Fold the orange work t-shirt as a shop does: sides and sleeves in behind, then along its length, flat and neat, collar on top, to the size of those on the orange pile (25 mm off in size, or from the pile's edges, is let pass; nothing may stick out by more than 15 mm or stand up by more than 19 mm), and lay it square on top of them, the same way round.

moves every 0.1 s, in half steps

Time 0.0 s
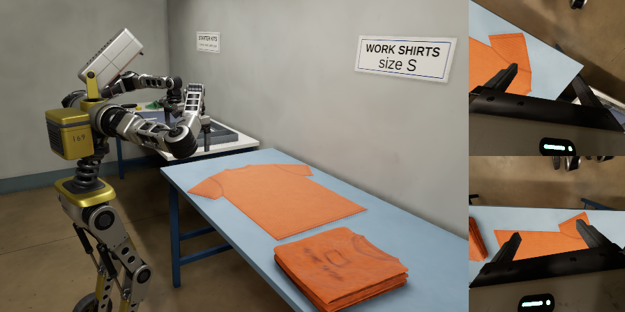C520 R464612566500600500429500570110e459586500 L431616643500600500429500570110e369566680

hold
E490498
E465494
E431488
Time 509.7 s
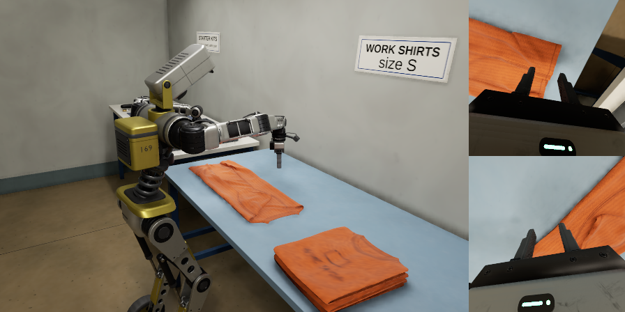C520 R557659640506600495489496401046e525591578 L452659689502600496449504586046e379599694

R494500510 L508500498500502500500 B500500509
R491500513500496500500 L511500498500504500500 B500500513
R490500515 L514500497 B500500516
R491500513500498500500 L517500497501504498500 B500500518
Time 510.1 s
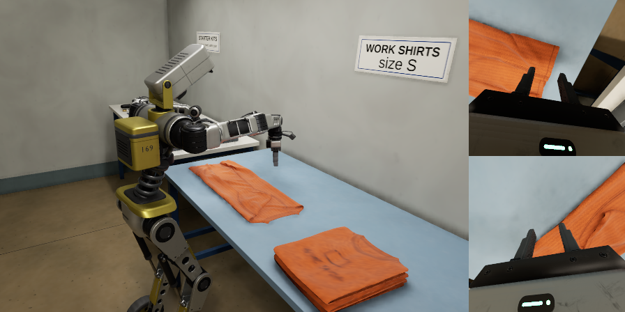C520 R553659648507600495495496400046e522592585 L450659689502600496448504585046e377600693

R495500511500498500500 L522500496500506500500 B500500520
R494500508 L527500492500508500500 B500500521
R495500506500498500500 L530500492500508500500 B500500521
L530500493500506500500 B500500521
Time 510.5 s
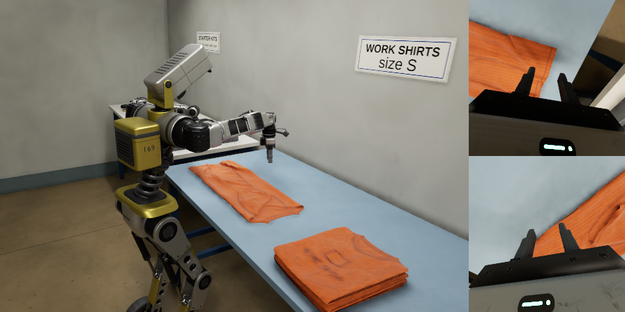C520 R546659658507600496503496400046e519593593 L448659690502600496447504585046e375601691

L532500492500506500500 B500500519
R503500497 L532500492500508500500e531496507 B500500517
R505500494500502500500 L532500493500508500500 B500500515
R508500491 L526500494500506500500 B500500512
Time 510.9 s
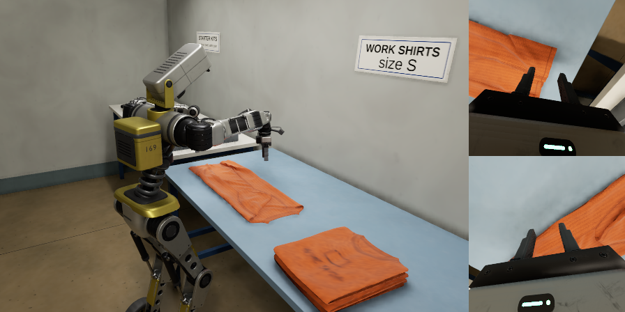C520 R542659664507600496508496400046e518592598 L449659689502600496447504585046e375600690

R508500491500502500500 L521500494500506500500 B500500508
R511500488 L520498496 B500500504
R512500487500504500500 L517500496501504499500
R509500490 L514500496 B500500501
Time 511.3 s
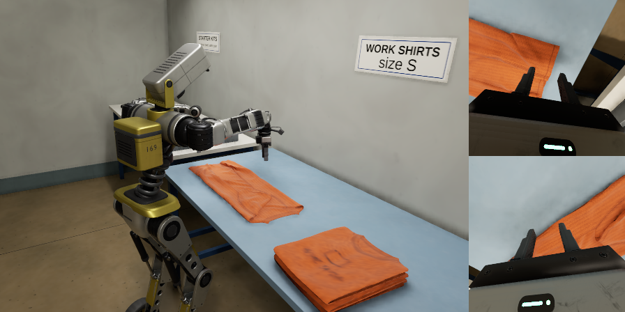C520 R542659663507600496508495400046e521591597 L451659689502600497449504586046e378601690

R504500496 L511500497500502500500 B500500503
R497500500 L507500498500502500500 B500500505
R496500504 L504500498500502500500 B500500506
R496500504 L507500498500502500500 B500500507
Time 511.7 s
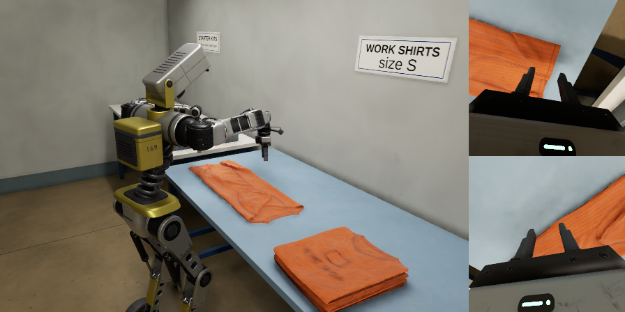C520 R541659665507600496508496400046e521591598 L451659689502600497449504586046e378601690

R496500504500498500500 L510500498500502500500 B500500509
R496500504 L511500497500504500500 B500500510
R495500506 L514500497 B500500511
R496500504 L517500497500504500500 B500500513
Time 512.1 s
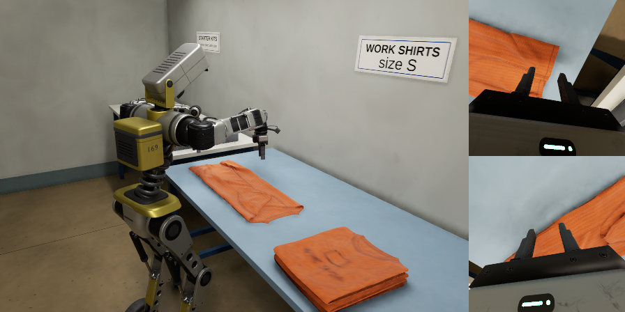C520 R537659669507600496512496401046e519592602 L450659689502600497448504586046e377601689

R497500506500498500500 L518500496500504500500 B500500514
R496500504 L520500494500504500500 B500500514
L523500495500506500500 B500500515
R499500501 L524500493500506500500 B500500516
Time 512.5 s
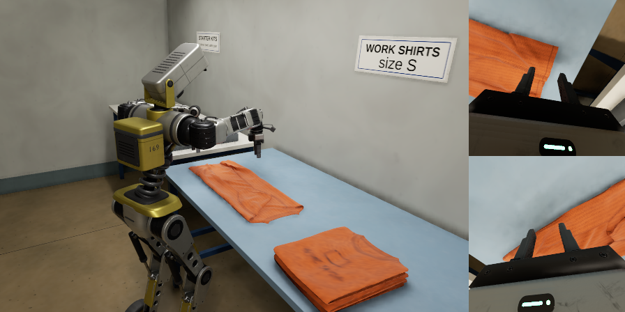C520 R532659675508600497518496402046e516592607 L449659689502600497448504585046e376602687

R498500504 L524500494500506500500 B500500517
L524500494500506500500 B500500517
R497500503500498500500 L526500493500506500500 B500500517
L529500494500506500500 B500500517
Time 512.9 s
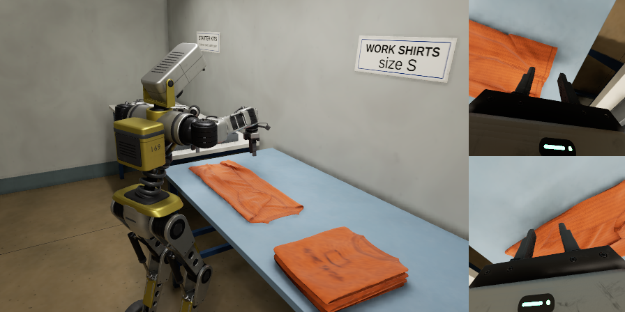C520 R526659681508600497523496403046e513592612 L449659689502600496447504585046e376602686

L529500494500508500500 B500500517
L528500493500508500500 B500500517
L528500493500506500500 B500500517
L528500493500506500500 B500500517
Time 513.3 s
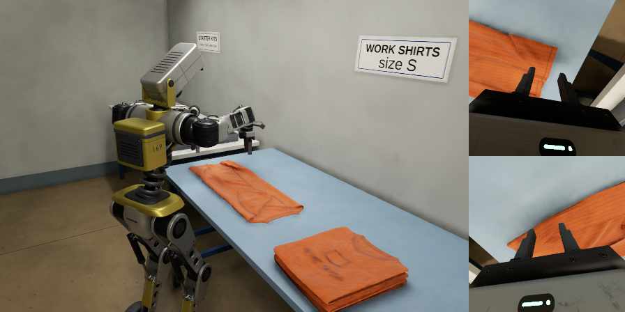C520 R520659687508600498528496404046e511592617 L449659689502600496447504585046e376603684

L528500494500506500500 B500500517
L527500493502506499500 B500500516
R502500499 L527500493502506499500e526496501 B500500515
R503500498 L527500493500508500500e526492502 B500500514
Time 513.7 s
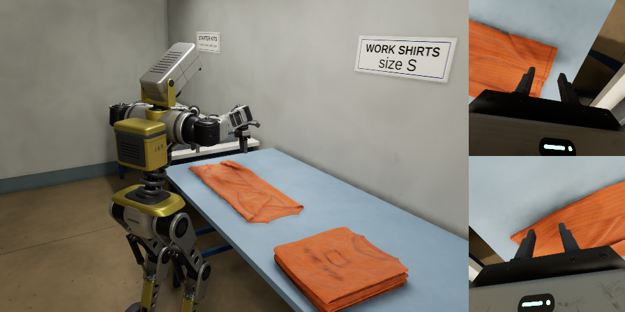C520 R514659691508600498533495406046e508592621 L449659689502600497447504585046e376603682

R505500497500502500500 L527500494 B500500513
R505500497 L523500494499506498500 B500500512
R503500498 L520500494499506498500 B500500511
R503500498 L520500494500504500500 B500500510
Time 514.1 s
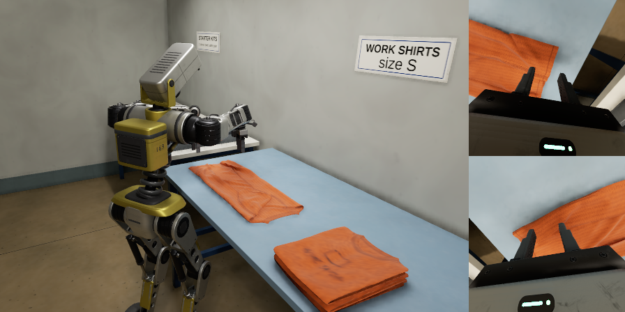C520 R511659694508600498536495407046e508592624 L450659689502600496448504585046e377602680

R505500497500502500500 L518500495500504500500 B500500509
R505500497 L517500497500504500500 B500500507
R505500497 L514500496500504500500 B500500505
R507500496 L512500497 B500500504
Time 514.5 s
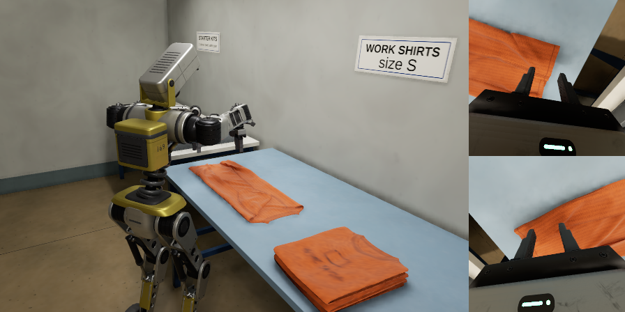C520 R509659696508600498537495407046e508592625 L451659689502600496449504586046e378603679

R507500496500502500500 L510500497500502500500
R504500495 L506500499500502500500 B500500501
R504500495 L504500500
L504500500
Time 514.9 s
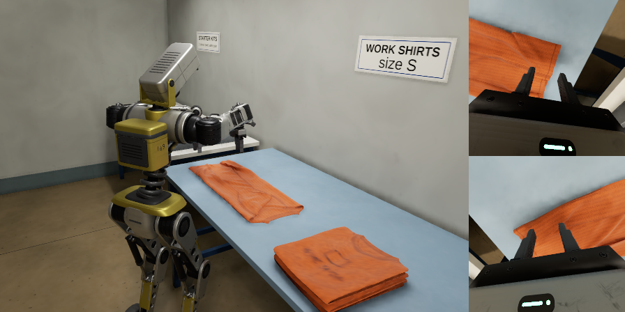C520 R509659695508600498537495407046e509591625 L452659689502600496449504586046e379603679

R504500500
R503500498500502500500 L502500499500502500500
hold
hold
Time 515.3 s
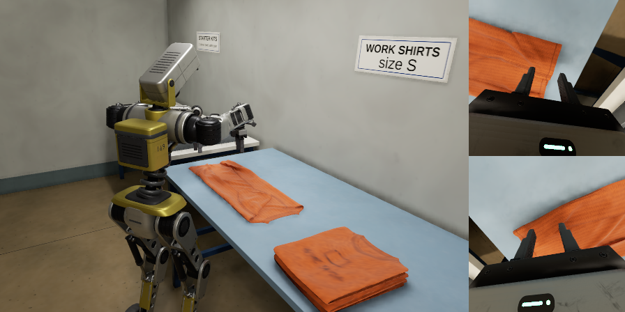C520 R510659695508600498536495407046e510591625 L452659689502600496450504586046e380603679

hold
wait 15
R500504500 L500504500
R500516500e500516500 L500516500e500516500
R500532500e500532500 L500532500e500534500
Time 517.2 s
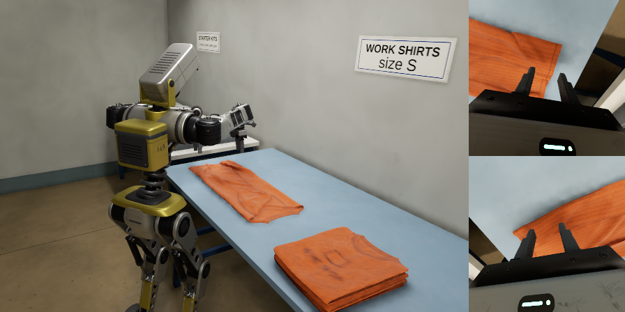C520 R510661695508600498536495407046e510593625 L452661689502600496450504587046e380604679

R500546500e500544500 L500546500e500544500
R500550500e498548501 L500550500e500546500
R500550500e498548501 L500550500e500548500
R500544500e500544500 L500544500e500544500
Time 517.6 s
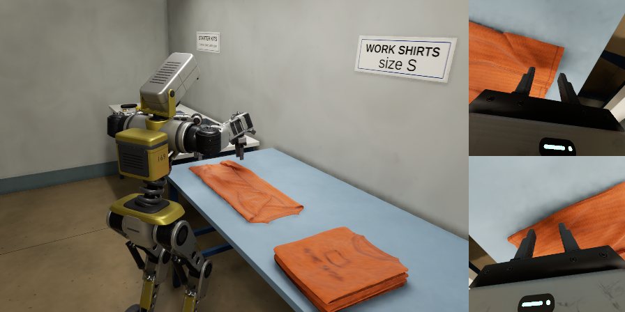C520 R510671695508600498536495407046e509603625 L452672688502600496450504587046e380614679

R500530500e502536499 L500530500e500536500
R502512499e502518499 L500512500e500518500
R500502500
hold
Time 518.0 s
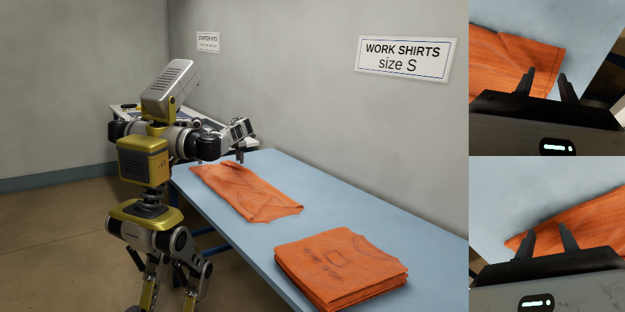C520 R510675695508600498536495407046e510607625 L452675689502600496450504587046e380619679

hold
hold
R511494468501498502489 L510498497
R522488436 L520494495
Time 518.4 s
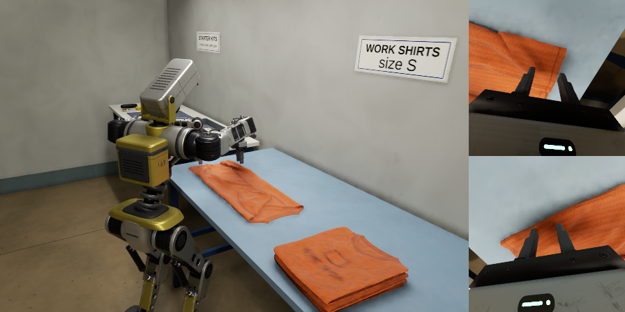C520 R511675690508600499537496407035e514606623 L453675688502600496450504587046e381619679

R530482417500498504500 L525490492503500501500
R527484412500496504500 L524490493
R527484408500496504500 L525492495503500501500
R527486408500496504500 L526492494
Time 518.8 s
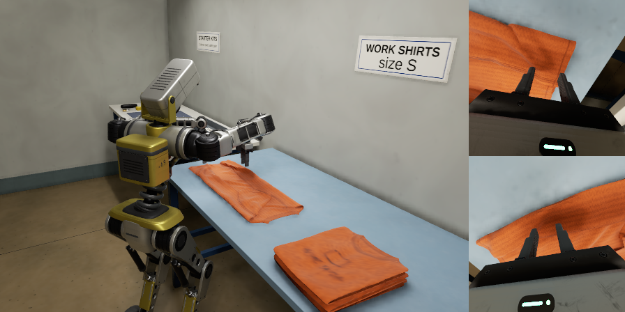C520 R517671671505600500539498408035e532598606 L459673687501600498450503587046e386618678

R528486409499496505500 L526494494501498502500
R526488410498496504500 L526496494503498501500
R527492412499494503500 L525496492503500501500
R527494412500494504500 L525496492503500501500
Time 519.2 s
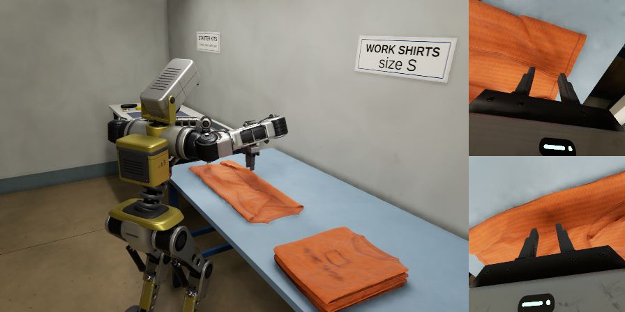C520 R523669652502600501543500410035e544596588 L465672685501600499449501586046e392617677

R525496413499496505500e531500412 L525498492
R524498414e524500414 L525500492501500502500
R522498412499496503500e519506410 L525502492
R525500409 L527502491
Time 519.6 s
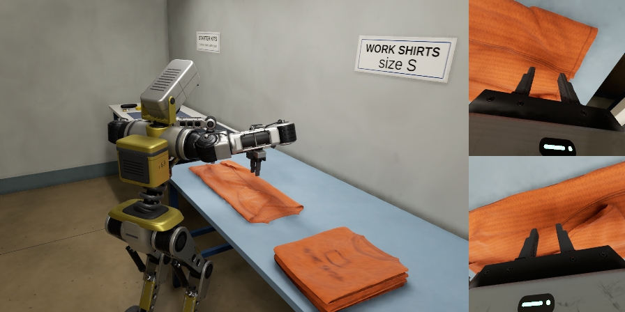C520 R528668632500600501545501411035e549596568 L470672683500600500449500586046e398617676

R527504405498498501500 L530502492
R525506401497498499500 L532504491
R524506400 L531504489
R526506399500498500500 L529504490e528496488
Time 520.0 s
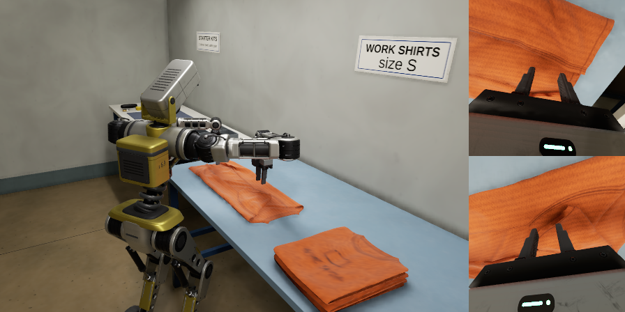C520 R534669611500600500546500411035e550604544 L477673681500600500449500586046e405618673

R525508401500496500500 L527506491e523494488
R525510404 L527506491
R523510410497498499500 L525508492
R521512413497498499500 L519508493
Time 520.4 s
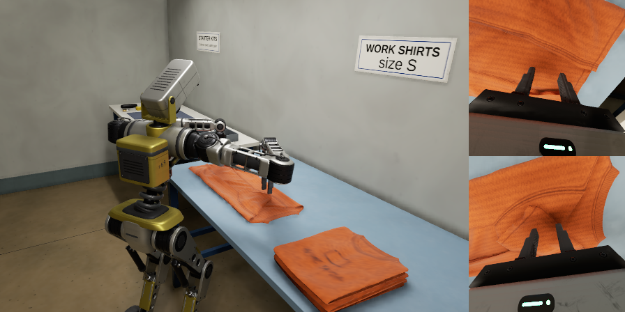C520 R539671590500600500548500412035e541616520 L483674679500600500449500586046e411617670

R518512424e445546430 L516508495
R517512434500498500500 L511508496
R513514448500496500500 L505510497
R509514460 L502510499
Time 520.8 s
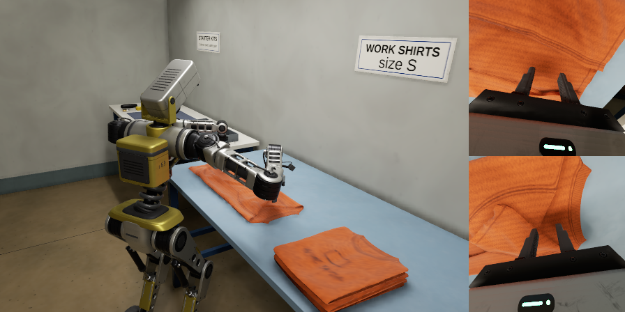C520 R542674577500600501550501414035e529624506 L485676678500600500449500586046e413618669

R506516475 L502512499
R505518485 L502516499
R504520491 L502518499
R500524493 L500518500
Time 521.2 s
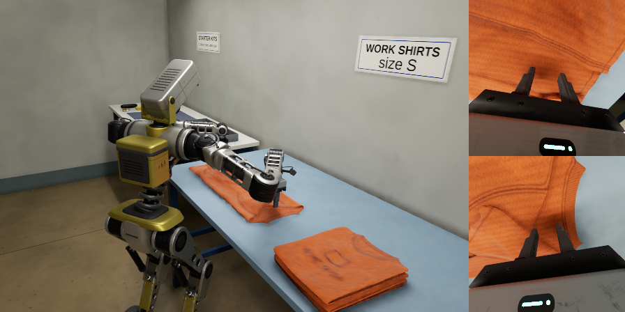C520 R543678573500600500550500414035e525624503 L485680678500600500449500586046e414620668

R500528496 L500520500
R501530497e497504499 L500522500
R502522499500498500500e498506501 L500516500
hold
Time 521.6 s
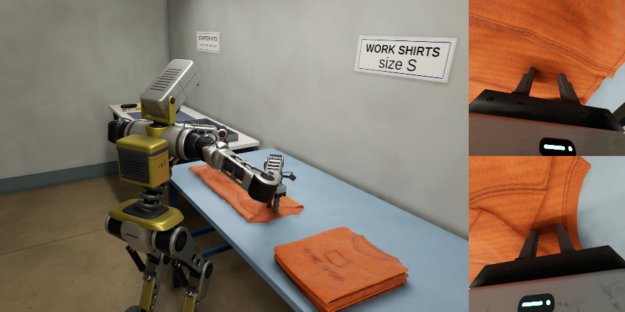C520 R543684573500600500551500414035e525625503 L485683678500600500449500586046e414622668

R500502500500500500500 L499502498
R499500498
L500500500
R500500500 L500500500
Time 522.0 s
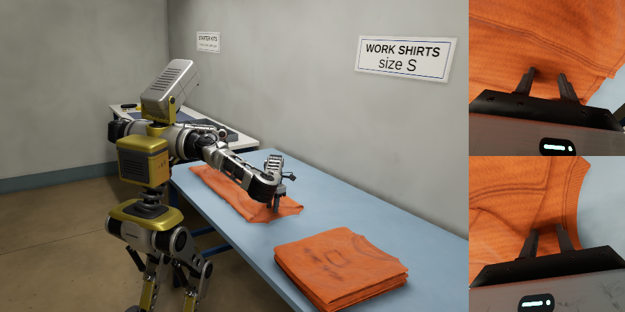C520 R543684573500600500551500414035e525625503 L485684678500600500449500586046e414622668

R500502500 L500504500
R500504500 L500506500
R500504500 L500506500
R500504500 L500506500
